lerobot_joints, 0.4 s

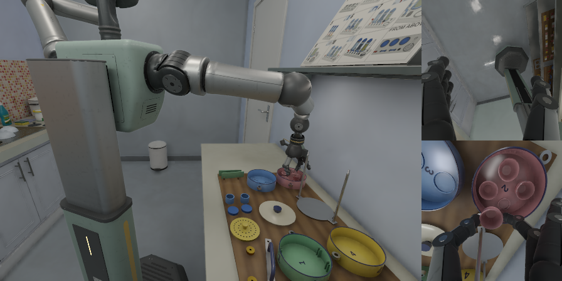R joints 32 84 -49 78 -70 -3 125, 398 -653 918, 5 -3 -100, 73 -68 6, 32, tips 0 -26 145, 23 93 137, 0 23 147, -23 89 140. L joints -8 140 22 113 -74 48 -136, 429 360 1303, 0 0 -100, 0 -100 0, 126, tips 0 76 145, 23 -74 147, 0 -74 147, -23 -74 147. Torso joints 837. Base. Camera -500 -547 1367, 88 31 -35, 34 -94 2
{"right_j1.pos": 32.4, "right_j2.pos": 84.3, "right_j3.pos": -49.2, "right_j4.pos": 78.4, "right_j5.pos": -69.6, "right_j6.pos": -3.0, "right_j7.pos": 124.7, "right_grip.pos": 25, "right_thumb_x.pos": 0.0, "right_thumb_y.pos": -26.1, "right_thumb_z.pos": 145.1, "right_index_x.pos": 23.0, "right_index_y.pos": 93.0, "right_index_z.pos": 137.3, "right_middle_x.pos": 0.0, "right_middle_y.pos": 23.4, "right_middle_z.pos": 146.6, "right_ring_x.pos": -23.0, "right_ring_y.pos": 89.4, "right_ring_z.pos": 139.7, "left_j1.pos": -8.1, "left_j2.pos": 140.0, "left_j3.pos": 22.4, "left_j4.pos": 112.7, "left_j5.pos": -73.6, "left_j6.pos": 48.0, "left_j7.pos": -135.8, "left_grip.pos": 100, "left_thumb_x.pos": 0.0, "left_thumb_y.pos": 75.7, "left_thumb_z.pos": 144.9, "left_index_x.pos": 23.0, "left_index_y.pos": -74.1, "left_index_z.pos": 146.5, "left_middle_x.pos": 0.0, "left_middle_y.pos": -74.1, "left_middle_z.pos": 146.5, "left_ring_x.pos": -23.0, "left_ring_y.pos": -74.1, "left_ring_z.pos": 146.5, "t1.pos": 836.8, "forward.pos": 0.0, "left.pos": 0.0, "turn_left.pos": 0.0}

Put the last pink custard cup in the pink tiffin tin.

{"right_j1.pos": 36.8, "right_j2.pos": 78.4, "right_j3.pos": -47.8, "right_j4.pos": 65.9, "right_j5.pos": -73.1, "right_j6.pos": -5.9, "right_j7.pos": 121.2, "right_grip.pos": 14, "right_thumb_x.pos": 0.0, "right_thumb_y.pos": -20.8, "right_thumb_z.pos": 144.0, "right_index_x.pos": 23.0, "right_index_y.pos": 93.4, "right_index_z.pos": 137.2, "right_middle_x.pos": 0.0, "right_middle_y.pos": 15.5, "right_middle_z.pos": 144.7, "right_ring_x.pos": -23.0, "right_ring_y.pos": 94.1, "right_ring_z.pos": 135.9, "left_j1.pos": -7.9, "left_j2.pos": 139.9, "left_j3.pos": 22.4, "left_j4.pos": 112.8, "left_j5.pos": -73.7, "left_j6.pos": 48.0, "left_j7.pos": -135.9, "left_grip.pos": 100, "left_thumb_x.pos": 0.0, "left_thumb_y.pos": 75.7, "left_thumb_z.pos": 144.9, "left_index_x.pos": 23.0, "left_index_y.pos": -74.1, "left_index_z.pos": 146.5, "left_middle_x.pos": 0.0, "left_middle_y.pos": -74.1, "left_middle_z.pos": 146.5, "left_ring_x.pos": -23.0, "left_ring_y.pos": -74.1, "left_ring_z.pos": 146.5, "t1.pos": 836.8, "forward.pos": 0.0, "left.pos": 0.2, "turn_left.pos": 0.0}
